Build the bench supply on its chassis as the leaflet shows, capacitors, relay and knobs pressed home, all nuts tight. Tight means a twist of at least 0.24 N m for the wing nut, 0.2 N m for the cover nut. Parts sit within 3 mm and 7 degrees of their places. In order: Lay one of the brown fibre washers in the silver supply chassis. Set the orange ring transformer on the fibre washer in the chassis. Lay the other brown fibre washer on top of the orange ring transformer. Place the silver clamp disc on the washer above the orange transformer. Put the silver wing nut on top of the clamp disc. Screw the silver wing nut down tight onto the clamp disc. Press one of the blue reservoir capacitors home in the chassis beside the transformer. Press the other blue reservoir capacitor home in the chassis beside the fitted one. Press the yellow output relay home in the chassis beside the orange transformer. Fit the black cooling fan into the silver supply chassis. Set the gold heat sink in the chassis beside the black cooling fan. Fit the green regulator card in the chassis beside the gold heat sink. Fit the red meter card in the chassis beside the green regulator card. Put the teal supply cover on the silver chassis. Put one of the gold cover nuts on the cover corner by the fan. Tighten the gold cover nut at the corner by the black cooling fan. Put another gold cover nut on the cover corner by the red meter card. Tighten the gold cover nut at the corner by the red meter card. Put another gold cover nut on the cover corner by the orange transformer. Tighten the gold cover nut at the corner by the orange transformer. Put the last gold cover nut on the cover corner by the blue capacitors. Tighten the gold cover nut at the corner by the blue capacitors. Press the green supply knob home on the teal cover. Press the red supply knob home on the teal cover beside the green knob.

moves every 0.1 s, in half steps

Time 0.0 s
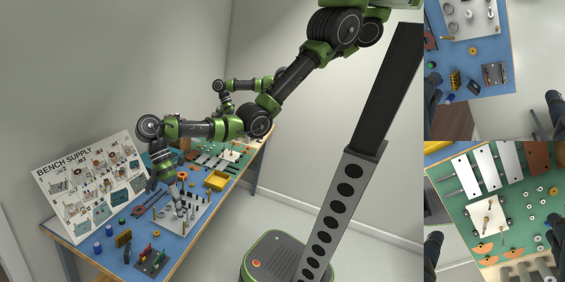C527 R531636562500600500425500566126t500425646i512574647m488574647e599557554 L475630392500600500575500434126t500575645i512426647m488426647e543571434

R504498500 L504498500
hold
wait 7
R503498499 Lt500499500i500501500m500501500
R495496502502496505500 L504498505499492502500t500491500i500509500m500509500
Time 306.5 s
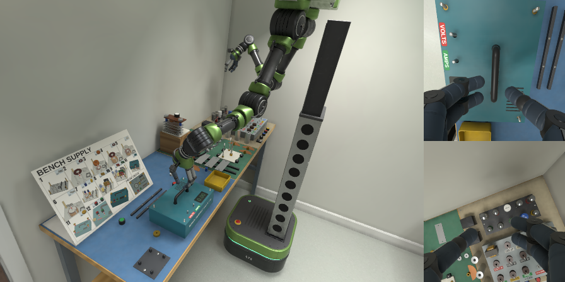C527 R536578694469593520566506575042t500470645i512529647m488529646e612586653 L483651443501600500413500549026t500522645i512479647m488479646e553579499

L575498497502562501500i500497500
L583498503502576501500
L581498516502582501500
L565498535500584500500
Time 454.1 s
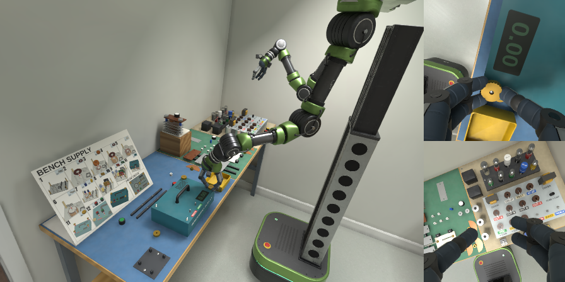C527 R580578648468593520566506575042t500470645i512529647m488529646e656586607 L513666460504600499403504525013t500514644i512484646m488485646e608588482

hold
hold
L503498499500506500500
L503498499500512500500
L504498500500522500500
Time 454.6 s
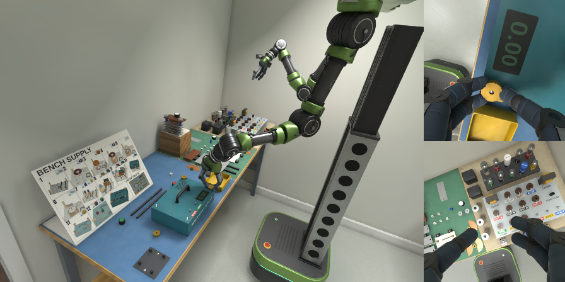C527 R580578648468593520566506575042t500470645i512529647m488529646e656586607 L513666460504600499404504528013t500514644i512484646m488485646e608588482

L504498500502530501500
L504498500502530501500
L503498499502526501500
hold
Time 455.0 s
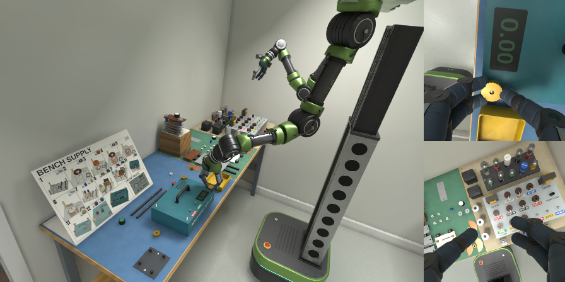C527 R580578648468593520566506575042t500470645i512529647m488529646e656586607 L514666460504600499409504542013t500514644i512484646m488486646e607588481

L503498499500510500500
hold
hold
hold
L504498498499508502500
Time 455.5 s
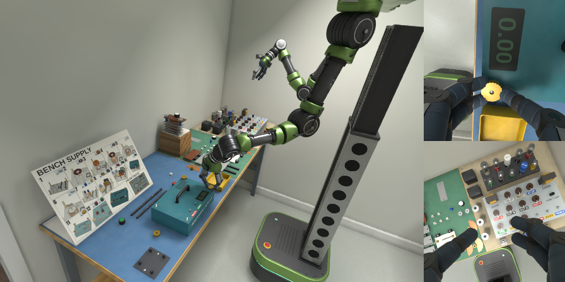C527 R580578648468593520566506575042t500470645i512529647m488529646e656586607 L514666460504600499410504544013t500514644i512484646m488486646e606588481

L504498498499516502500
L503498499500526500500
L503498499500532500500
L503498499500532500500
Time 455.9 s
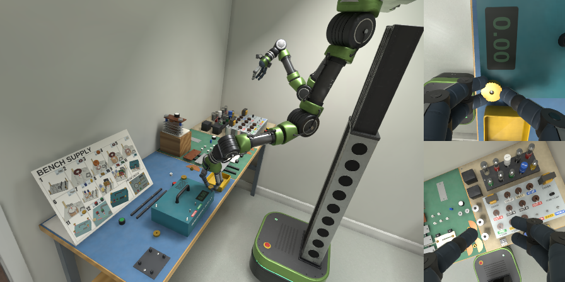C527 R580578648468593520566506575042t500470645i512529647m488529646e656586607 L514666460504600498415504553013t500515644i512484646m488486646e605588480

L504498498502526501500
L504498498502518501500
hold
hold
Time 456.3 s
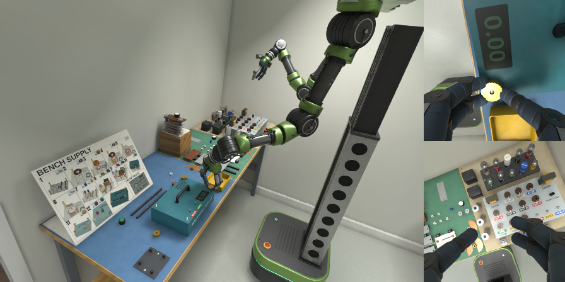C527 R580578648468593520566506575042t500470645i512529647m488529646e656586607 L514666460503600499421503561013t500515644i512484646m488486646e604587480

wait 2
Lt500483492i500516494m500514495
Lt500499500i500501500m500501500
Lt500501500i500499500m500499500
Lt500502500i500497500m500497500
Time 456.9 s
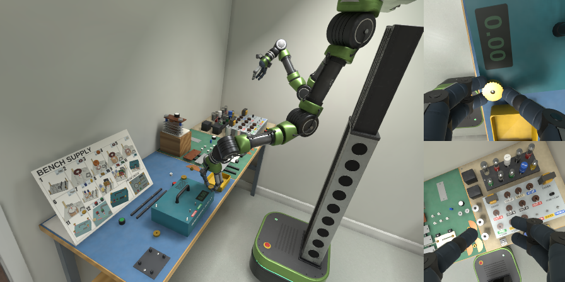C527 R580578648468593520566506575042t500470645i512529647m488529646e656586607 L514665460503600499422503562017t500518645i512482647m488485646e604587480

Lt500502500i500496500m500496500
Lt500504500i500495500m500493500
Lt500506500m500493500
Lt500507501
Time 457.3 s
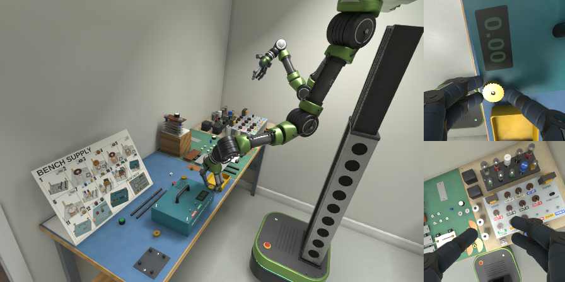C527 R580578648468593520566506575042t500470645i512529647m488529646e656586607 L514666460503600499422503562025t500521644i512478647m488479646e604587480

Lt500506501
Lt500505501m500500501
L502492501t500505501
L502478501
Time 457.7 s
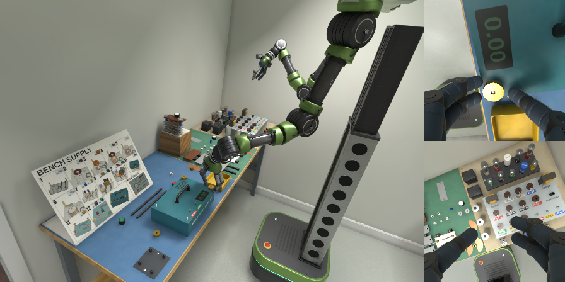C527 R580578648468593520566506575042t500470645i512529647m488529646e656586607 L514665460503600499422503562033t500527645i512477647m488477647e604587480

L502464501t500501501
L502452501t500497500
L503456499t500496500
L503470499
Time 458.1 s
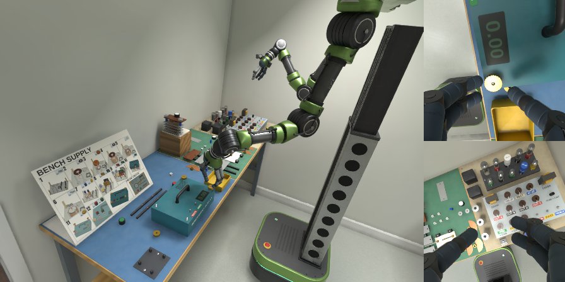C527 R580578648468593520566506575042t500470645i512529647m488529646e656586607 L514659460503600499422503563031t500526646i512477647m488477647e606588480

hold
hold
hold
hold
L502498517499496502500t500502500i500498500m500498500
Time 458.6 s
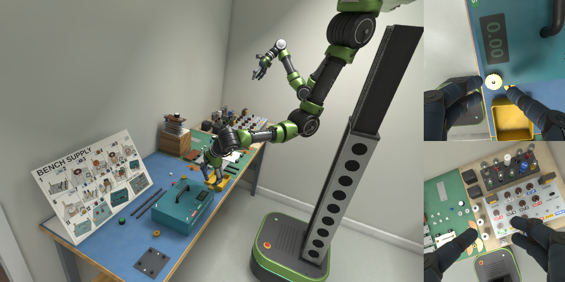C527 R580578648468593520566506575042t500470645i512529647m488529646e656586607 L514658460503600499422503562030t500524646i512477647m488477647e606588480

L501498535499490502500
L500502564501482503500
L498510581502476505500
L500540573502476505500
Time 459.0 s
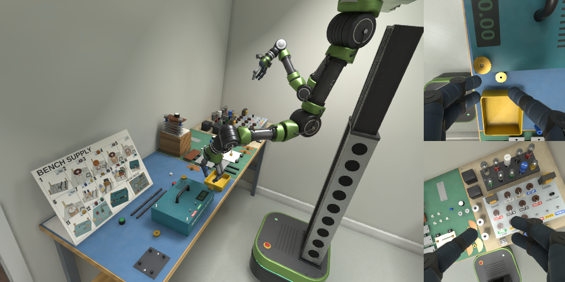C527 R580578648468593520566506575042t500470645i512529647m488529646e656586607 L513659470502600499416502555034t500526646i512475647m488475647e609589483

L499568550502482505500
L501574523501488503500
L502562508
L502538501
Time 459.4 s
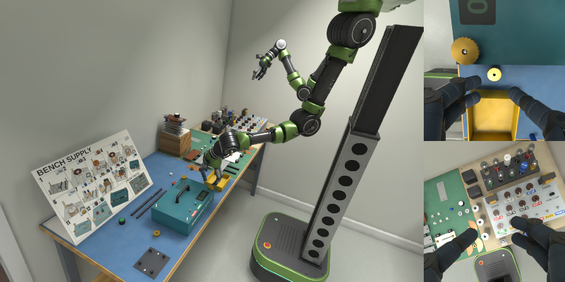C527 R580578648468593520566506575042t500470645i512529647m488529646e656586607 L513669474500600499413501549034t500526646i512475647m488475647e609589484

hold
hold
hold
hold
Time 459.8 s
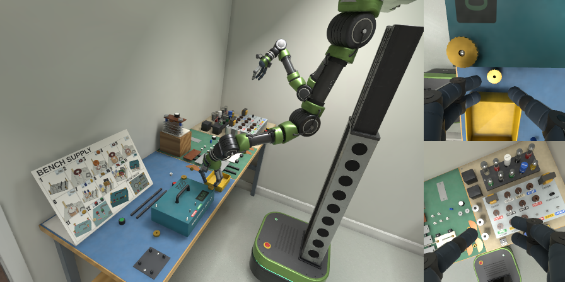C527 R580578648468593520566506575042t500470645i512529647m488529646e656586607 L513671474500600499413501549034t500526646i512475647m488475647e609589484

L500512500
L500528500502498501500
L500546500
L500556500
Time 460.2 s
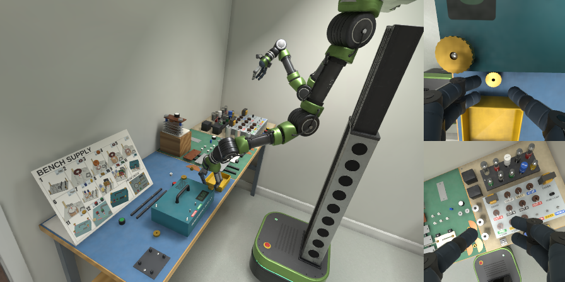C527 R580578648468593520566506575042t500470645i512529647m488529646e656586607 L513676475500600500412500548034t500526646i512475647m488475647e607588484

L502554501
L502544501
L502532501
L503524499
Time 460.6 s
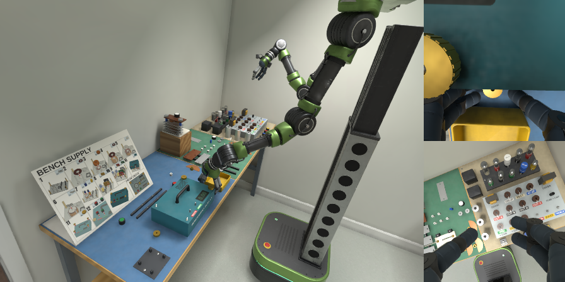C527 R580578648468593520566506575042t500470645i512529647m488529646e656586607 L513683475500600500412500548034t500526646i512475647m488475647e603587483

hold
L501506498
hold
L502500501
hold
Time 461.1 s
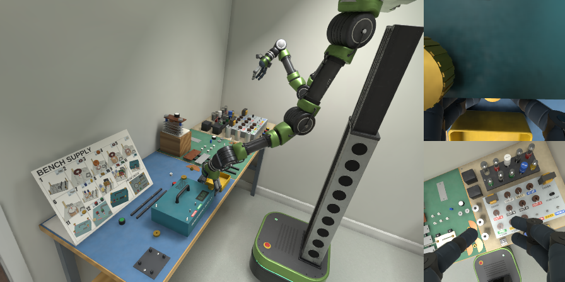C527 R580578648468593520566506575042t500470645i512529647m488529646e656586607 L513685475500600500412500548034t500526646i512475647m488475647e602587483

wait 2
Lt500495500i500505500m500505500
Lt500494500i500506500m500506500
Lt500494500i500506500m500506500
Lt500494500i500506500m500506500
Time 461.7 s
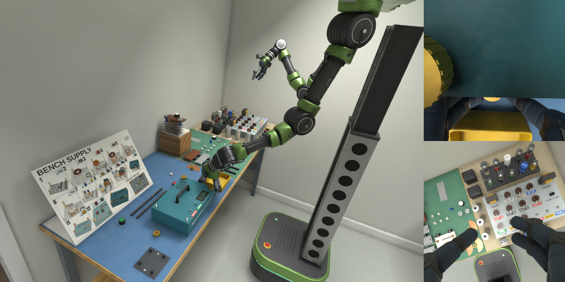C527 R580578648468593520566506575042t500470645i512529647m488529646e656586607 L513685475500600500412500548024t500521646i512480647m488480647e602587483

Lt500494500i500506500m500506500
Lt500494500i500506500m500506500
Lt500497499i500503499m500503499
Lt500493496i500506497m500506497
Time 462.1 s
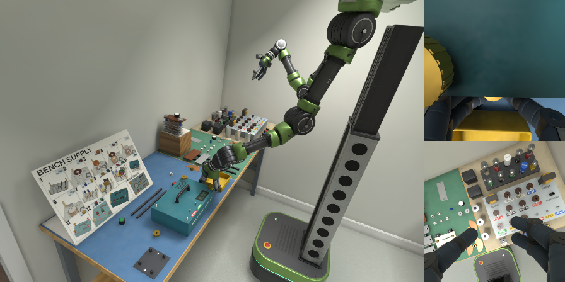C527 R580578648468593520566506575042t500470645i512529647m488529646e656586607 L513685475500600500412500548018t500518647i512483648m488483648e602587483

Lt500489495i500508496m500508496
Lt500488495i500509496m500509496
hold
Lm500508497
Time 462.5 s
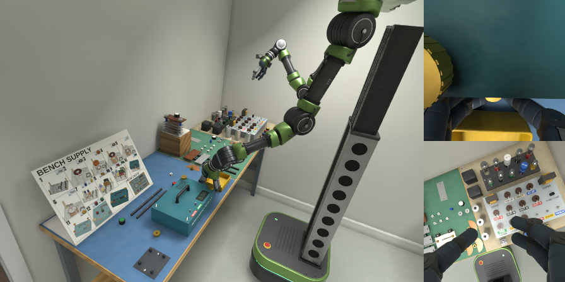C527 R580578648468593520566506575042t500470645i512529647m488529646e656586607 L513685475500600500412500548016t500517645i512483647m488484646e602587483

Lt500491497i500508498m500507498
Lt500493498i500506498m500505498
hold
Li500507498m500506498
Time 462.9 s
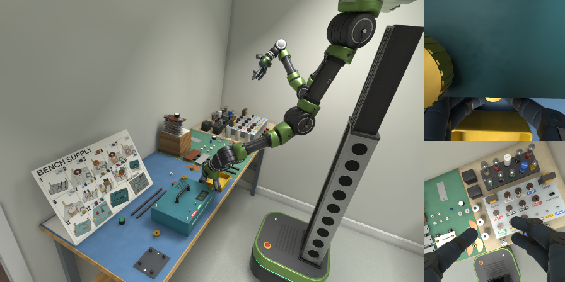C527 R580578648468593520566506575042t500470645i512529647m488529646e656586607 L513685475500600500412500548017t500517645i512483647m488484647e602587483

hold
L503492499
L503478499
L503460499
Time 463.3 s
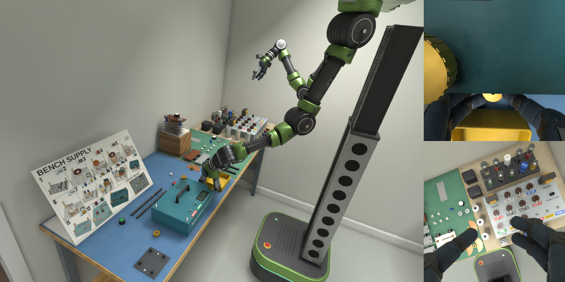C527 R580578648468593520566506575042t500470645i512529647m488529646e656586607 L513683475500600500412500548017t500518645i512483647m488484647e603587483

L503438499
L506418494
L513402485500498500500
L520394472500496500500
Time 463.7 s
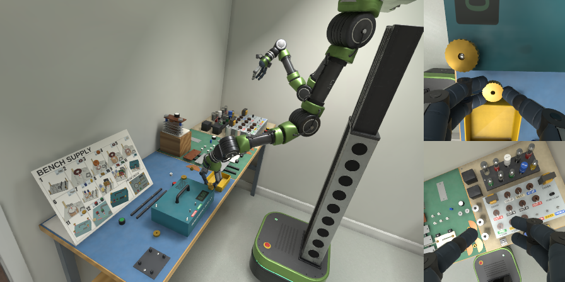C527 R580578648468593520566506575042t500470645i512529647m488529646e656586607 L513672474500600500412500548017t500518645i512483647m488484647e609589484

L530396464500494500500t500491497i500508497
L531408462501494498500t500490497i500509497m500507498
L526428466501494498500t500489496m500508497
L517452478
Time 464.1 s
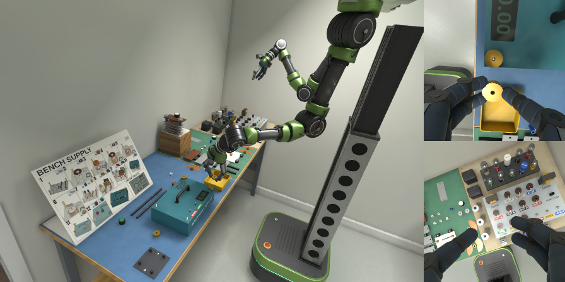C527 R580578648468593520566506575042t500470645i512529647m488529646e656586607 L518656468500600500410500545016t500517645i512483647m488484647e615590485

L510474487i500510497
hold
hold
L503498499
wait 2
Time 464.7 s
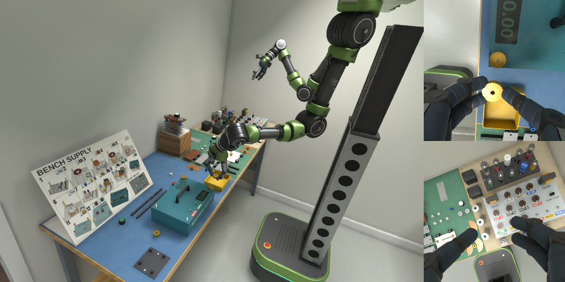C527 R580578648468593520566506575042t500470645i512529647m488529646e656586607 L518654467500600501410500544016t500517645i512483647m488484646e616590485

B500506500
B500517500
B500529501
B501540501
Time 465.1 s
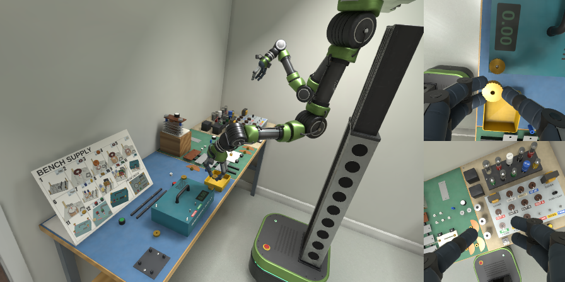C527 R578579644468593519566507575042t500470645i512529647m488529646e653586602 L516653463500600500410500544016t500517645i512483647m488484646e613590479

B501549502
B501556502
B501560502
B501561502
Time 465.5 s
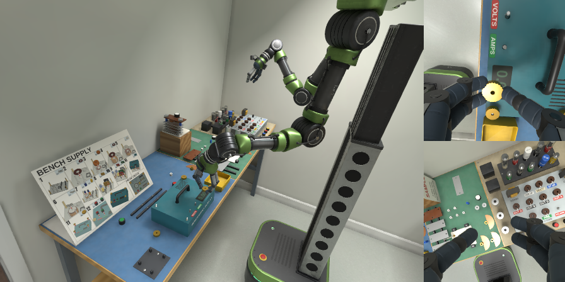C527 R566578622468593520565506576042t500470645i512529647m488529646e642586582 L505654440500600501410500544016t500517645i512483647m488484646e603590459

B501559502
B500554502
B500548501
B501540501
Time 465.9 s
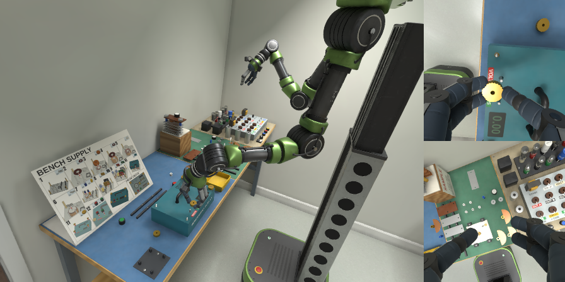C527 R555578600468593520565506576042t500470645i512529647m488529646e632586561 L496655418500600501410500543016t500517645i512483647m488484646e593590438

B501530501
B500518501
hold
hold
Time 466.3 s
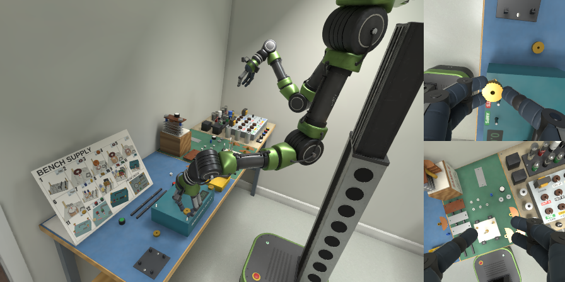C527 R550578592468593520565506576042t500470645i512529647m488529646e628586553 L491655410500600501410500543016t500517645i512483647m488484646e590590430

hold
hold
hold
hold
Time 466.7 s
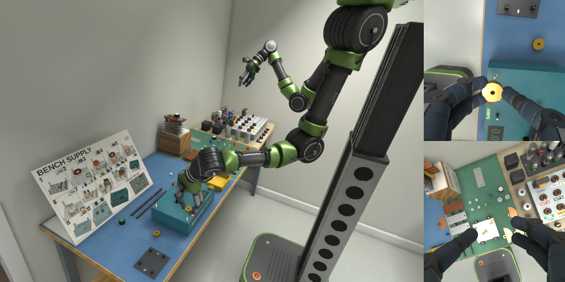C527 R552579594468593519565506576042t500470645i512529647m488529646e628586553 L493654411500600500410500543016t500517645i512483647m488484646e590590430

hold
hold
hold
hold
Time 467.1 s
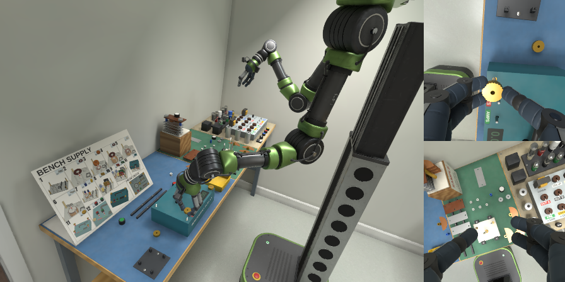C527 R551578592468593520565506576042t500470645i512529647m488529646e628586553 L492654410500600501410500543016t500517645i512483647m488484646e589590430

L503510506497500501500
L502524508496500500500
L501536510494500499500
L501538510494500499500
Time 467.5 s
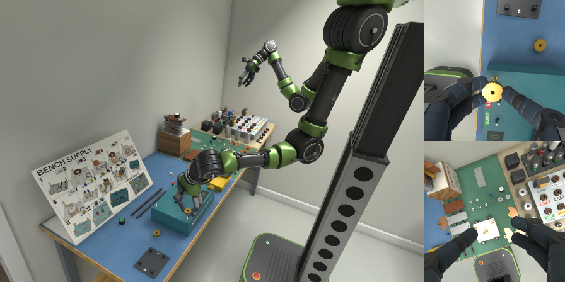C527 R551578593468593519565506576042t500470645i512529647m488529646e628586553 L492657412501600499410501543016t500517645i512483647m488484646e590590430

L502530505
L502522504
L502514501
L502510501
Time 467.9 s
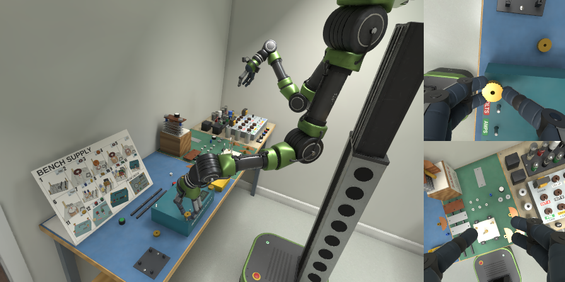C527 R551578593468593519565506576042t500470645i512529647m488529646e628586553 L492662412501600497410502543016t500517645i512483647m488484646e589590430

L502506501
Li500511496m500508498
hold
hold
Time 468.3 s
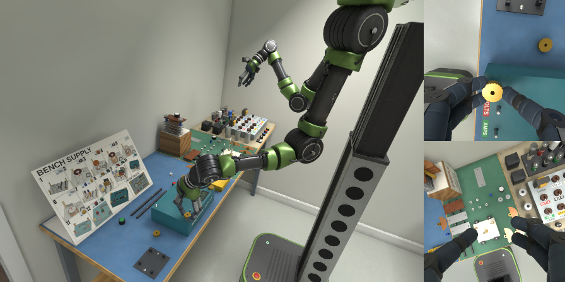C527 R551578593468593519565506576042t500470645i512529647m488529646e628586553 L492662412501600497410502543016t500517645i512483647m488484647e589590430

L503490499
L503478499
L503468499
L503462499
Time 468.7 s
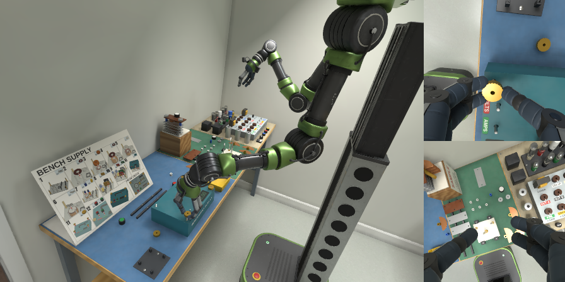C527 R551578593468593519565506576042t500470645i512529647m488529646e628586553 L492661412501600497410502543016t500517645i512483647m488484647e590590431

L503460499
L503464499
L503474499
hold
